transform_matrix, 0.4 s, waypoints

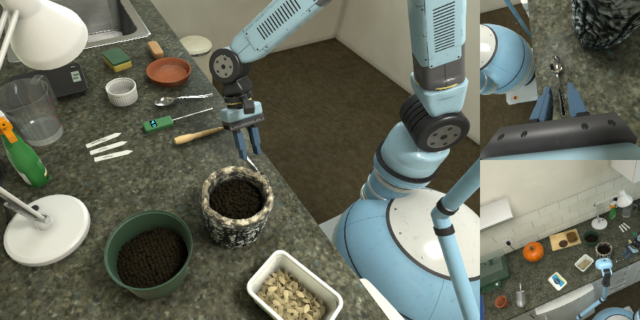R 302 491 45, -53 0 -85, 0 100 0, 30. Camera -176 800 658, 57 -34 -75, -46 -89 5
matrix: -0.848 -0.002 -0.531 0.302 -0.001 1.000 -0.003 0.491 0.531 -0.002 -0.848 0.045; gripper: 0.030

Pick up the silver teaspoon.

matrix: -0.845 0.013 -0.535 0.299 0.010 1.000 0.008 0.487 0.535 0.001 -0.845 0.016
